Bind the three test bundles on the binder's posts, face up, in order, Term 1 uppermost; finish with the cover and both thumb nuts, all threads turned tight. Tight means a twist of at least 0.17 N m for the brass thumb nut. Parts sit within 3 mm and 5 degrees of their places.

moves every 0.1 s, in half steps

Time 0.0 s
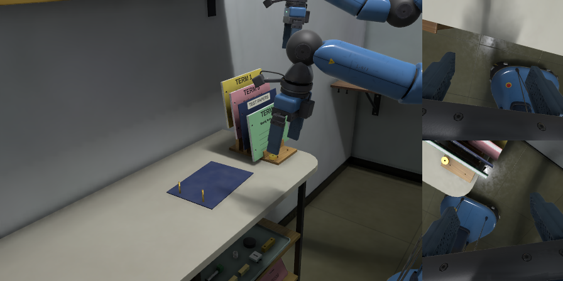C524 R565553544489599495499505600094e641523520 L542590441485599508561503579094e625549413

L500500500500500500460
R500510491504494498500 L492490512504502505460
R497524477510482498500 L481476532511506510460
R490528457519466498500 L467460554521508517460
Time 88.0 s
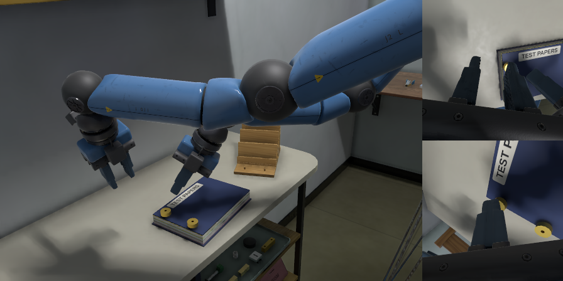C524 R476612429446584497582552476000e585563452 L449594416505594533576475560033e525539382

R522502512434572485500
R525504514436574483500
R524502512436574481500
R526502512435572477500 L504502501498498500500
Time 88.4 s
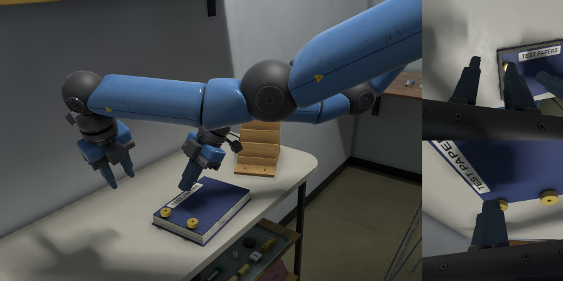C524 R481612432451586484555515418000e588566457 L449594416505594533576475560033e525539382

R524500512437572474500 L515518505492494499500
R524502512438572472500 L530538511483488497500
R524500512440572470500 L548558518477484498500
R524500512440572468500 L563568522471480499500
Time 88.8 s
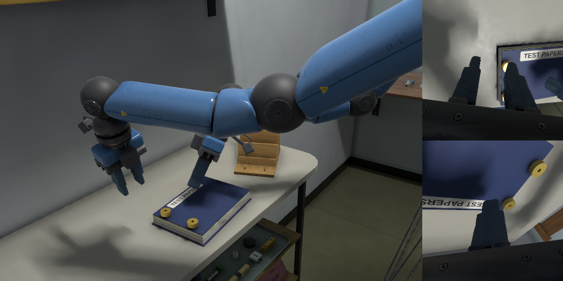C524 R487613435456584468501465406000e592570462 L455602418504597523570481569033e531547386

R524500510439570466500 L569570523470480501500
R524500508439570462500 L562564520472482503500
R522500508440568460500 L545552513480484503500
R519502507442566457500 L526536508486488502500
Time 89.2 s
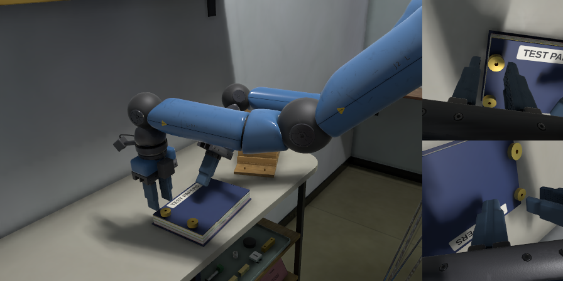C524 R492613437458578453444438445000e596573466 L468616422500600503560497580033e543558391

R517504507442566455500 L511518502
R515504505443566453500 L504506499
R513508506442566449500 L500500500500500500500
R511510504444564449500
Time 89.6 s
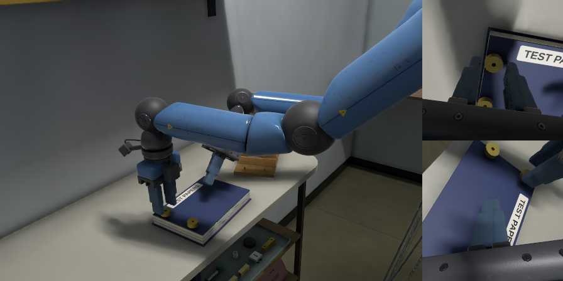C524 R495614438458570442411454509000e600575469 L470619423500600500558500582033e544559392

R509520505449556454500 L500498500
R504526501459546460500
R502534502476528476500
R500536500492510491500
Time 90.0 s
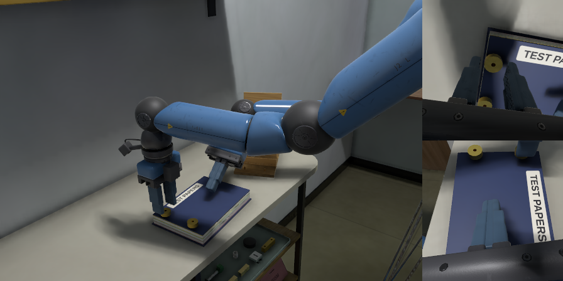C524 R496620439457563436413489548000e601576471 L470619423500600500558500582033e544559392

R500528500
R500514500
R502512500
hold
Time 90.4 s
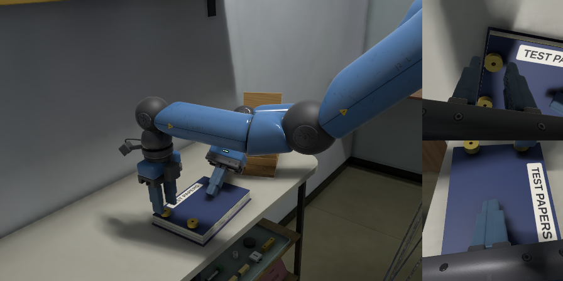C524 R496622439456563436414489549000e601575471 L470619423500600500558500582033e544559392

hold
hold
hold
hold
L498502500
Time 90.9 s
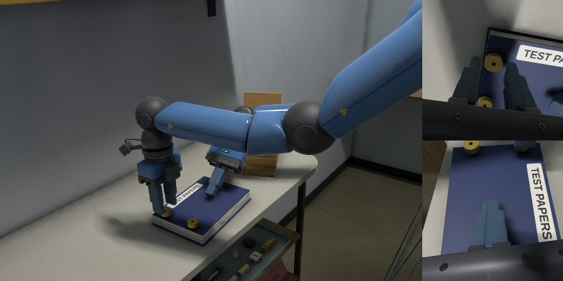C524 R496622439456562436414489549000e601575471 L470619423500600500558500582033e544559392

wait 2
L498500500
hold
L498506502
L500516502
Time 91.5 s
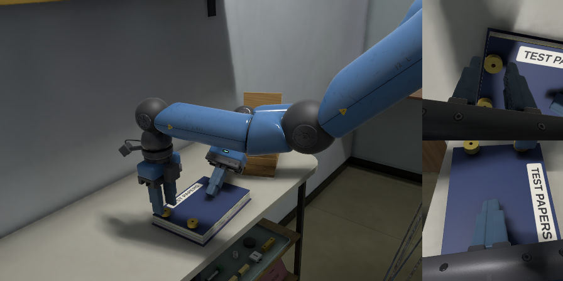C524 R496622439456562436414489549000e601575471 L470620423500600500558500582033e543559392

L500522502
L500522502
L498516500
hold
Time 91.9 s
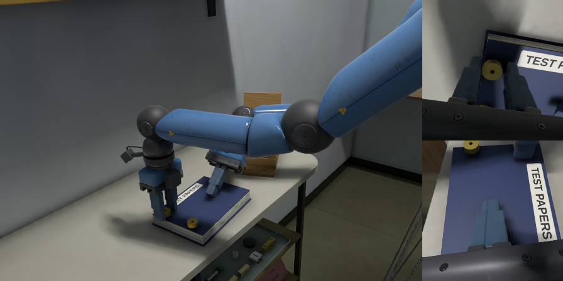C524 R496622439456562436414489549000e601575471 L470624423500600500558500582033e543559393

L498502500
L498500500500500500467
hold
hold
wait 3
